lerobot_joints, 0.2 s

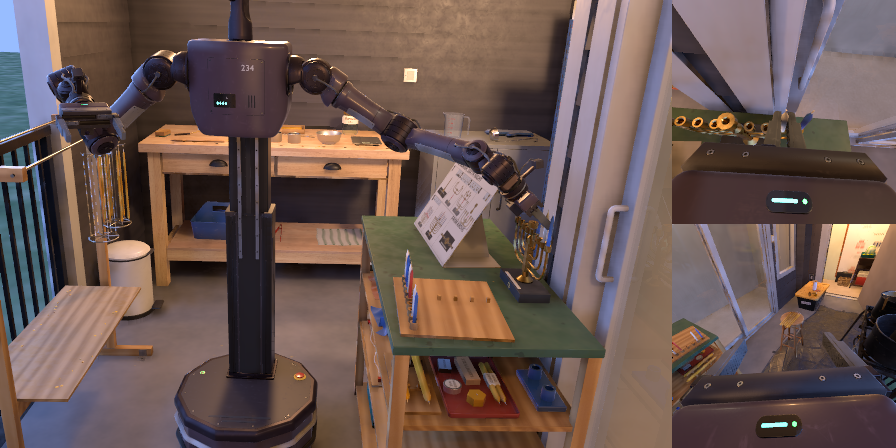R joints -8 44 36 130 -66 -3 -114, 493 -265 456, 77 54 -34, 58 -81 3, 110. L joints 0 57 24 56 -18 -62 -98, 353 866 237, -4 73 -69, 100 5 -1, 8. Torso joints 894. Base. Camera 1841 309 725, -95 0 -33, -2 100 4
{"right_j1.pos": -8.3, "right_j2.pos": 43.6, "right_j3.pos": 35.7, "right_j4.pos": 129.9, "right_j5.pos": -66.3, "right_j6.pos": -3.3, "right_j7.pos": -113.6, "right_grip.pos": 100, "left_j1.pos": 0.3, "left_j2.pos": 57.0, "left_j3.pos": 24.1, "left_j4.pos": 56.2, "left_j5.pos": -17.7, "left_j6.pos": -61.7, "left_j7.pos": -97.5, "left_grip.pos": 7, "t1.pos": 893.9, "forward.pos": 0.0, "left.pos": 0.0, "turn_left.pos": 0.0}

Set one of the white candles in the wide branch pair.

{"right_j1.pos": -8.3, "right_j2.pos": 43.6, "right_j3.pos": 35.7, "right_j4.pos": 129.9, "right_j5.pos": -66.3, "right_j6.pos": -3.3, "right_j7.pos": -113.6, "right_grip.pos": 100, "left_j1.pos": 0.3, "left_j2.pos": 56.9, "left_j3.pos": 24.2, "left_j4.pos": 56.3, "left_j5.pos": -17.8, "left_j6.pos": -61.7, "left_j7.pos": -97.5, "left_grip.pos": 5, "t1.pos": 893.9, "forward.pos": -0.2, "left.pos": -0.1, "turn_left.pos": 0.0}
